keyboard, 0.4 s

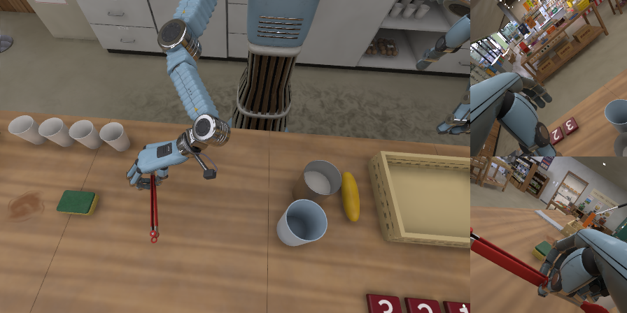R -221 597 229, -11 98 -14, -98 -13 -16, 7, tips 16 76 126, 25 100 127, 7 100 127, -10 64 58, -22 62 51. L 322 262 255, 0 100 0, 8 0 100, 108, tips 16 -23 126, 25 -155 127, 6 -155 127, -11 -156 122, -28 -156 103. Camera 700, 1 89 46, 100 -2 0

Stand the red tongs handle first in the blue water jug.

R> d22 r40 s7 i3 q12 j10 x7 thumb -1 1 1
